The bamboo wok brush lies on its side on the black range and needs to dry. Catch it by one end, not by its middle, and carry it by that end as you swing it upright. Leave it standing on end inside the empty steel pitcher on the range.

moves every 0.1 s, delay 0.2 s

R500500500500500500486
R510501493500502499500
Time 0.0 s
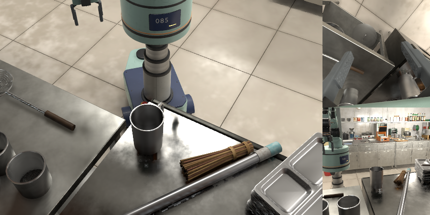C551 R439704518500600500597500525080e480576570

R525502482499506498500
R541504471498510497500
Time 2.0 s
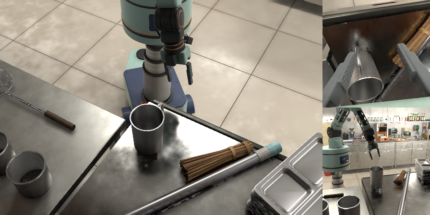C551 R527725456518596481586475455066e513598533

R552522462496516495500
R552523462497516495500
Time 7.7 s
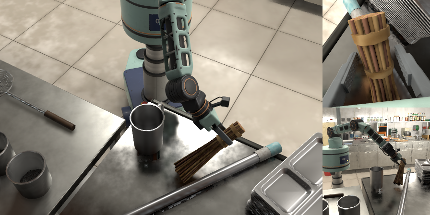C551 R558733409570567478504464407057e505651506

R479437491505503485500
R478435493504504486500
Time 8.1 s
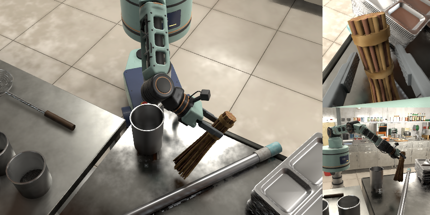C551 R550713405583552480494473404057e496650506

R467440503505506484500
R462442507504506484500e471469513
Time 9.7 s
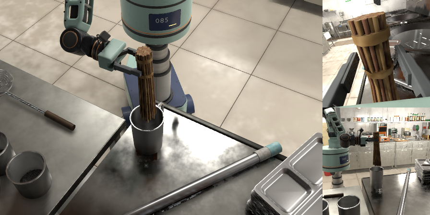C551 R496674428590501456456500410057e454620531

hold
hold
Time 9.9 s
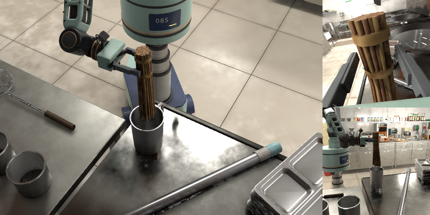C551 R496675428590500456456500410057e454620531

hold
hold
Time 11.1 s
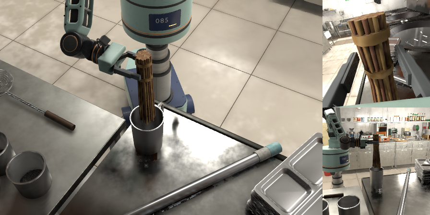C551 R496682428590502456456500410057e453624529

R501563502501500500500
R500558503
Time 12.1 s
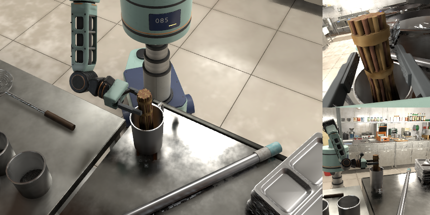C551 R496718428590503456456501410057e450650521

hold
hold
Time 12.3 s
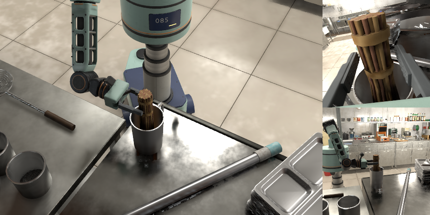C551 R496718428590503456456501410057e451650521

R500500500500500500519
hold
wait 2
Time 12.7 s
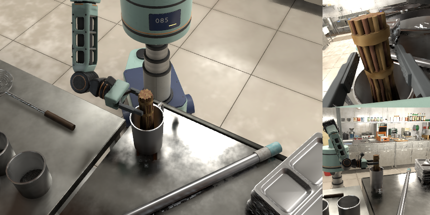C551 R496718428590503456456501410057e451650521

R500500501
hold
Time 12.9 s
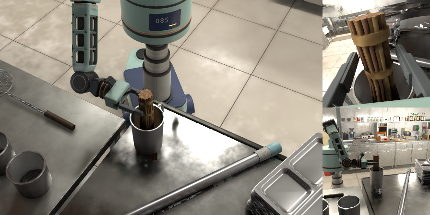C551 R496718428590503456456501410076e451650521

R498499502
R489499505e499497502
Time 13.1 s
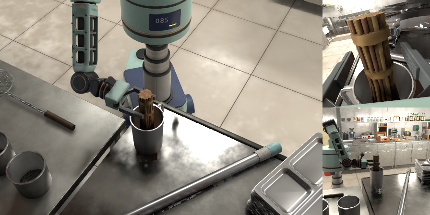C551 R496718428590503456456501410076e451650521

R478498511e492496506
R464495517e485494511
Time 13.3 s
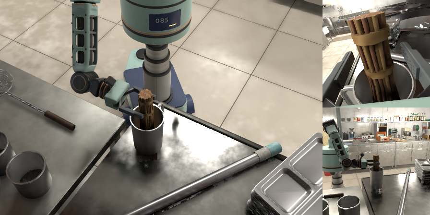C551 R495718429590503456456501410076e451650521

R457491521
R458489521
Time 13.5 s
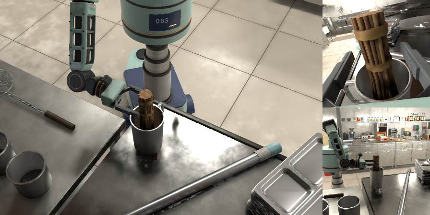C551 R490718431590503456456501410076e448648523

R466488517
R480492511
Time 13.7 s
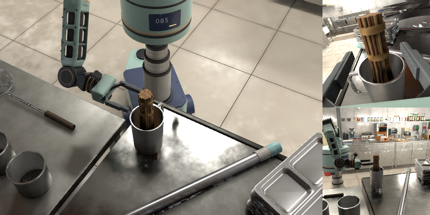C551 R481716436590503456456501410076e444647526

R491496505
R499499501
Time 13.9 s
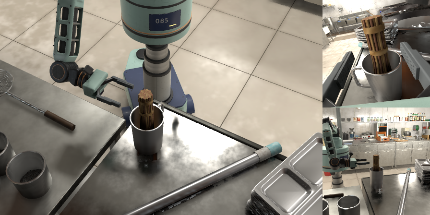C551 R476714438590503456456501410076e442645528

hold
hold
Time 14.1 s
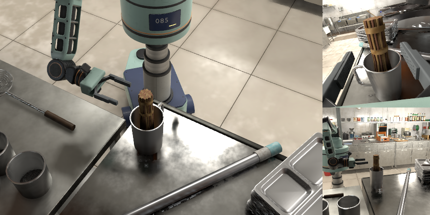C551 R476714438590503456456501410076e442645528

hold
hold
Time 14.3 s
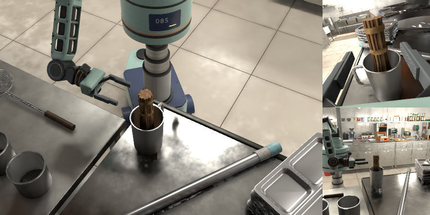C551 R476714438590503456456501410076e442645528

R501500499
R502500500
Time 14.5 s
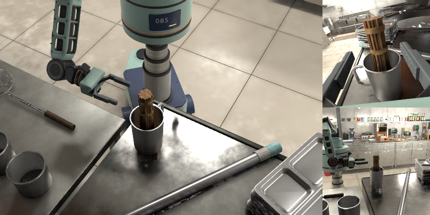C551 R476714438590503456456501410076e442645528

hold
hold
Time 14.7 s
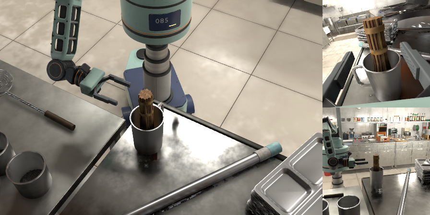C551 R476714438590503456456501410076e442645528

hold
hold
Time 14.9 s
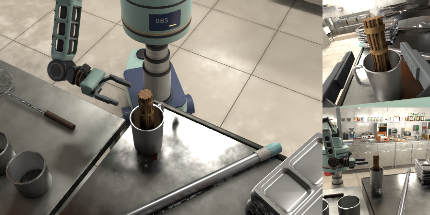C551 R477714438590503456456501410076e442645528

R499499500
hold
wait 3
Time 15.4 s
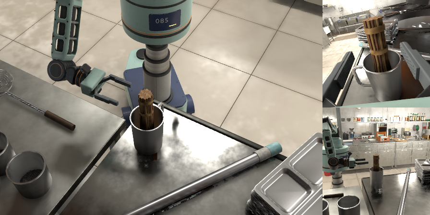C551 R476714438590503456456501410076e442645528

hold
hold
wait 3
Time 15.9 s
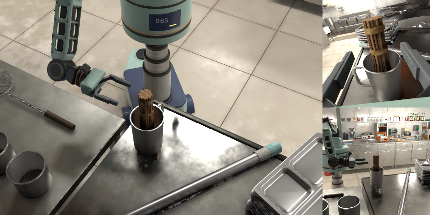C551 R476714438590503456456501410076e442645528

R500499502
R500499501
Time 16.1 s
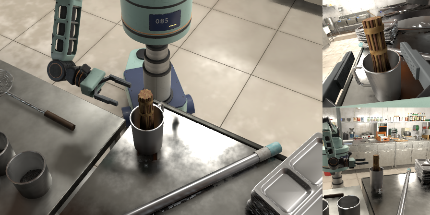C551 R476714438590503456456501410076e442645528

hold
hold
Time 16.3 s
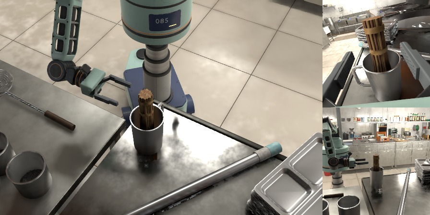C551 R476714438590503456456501410076e442645528

done
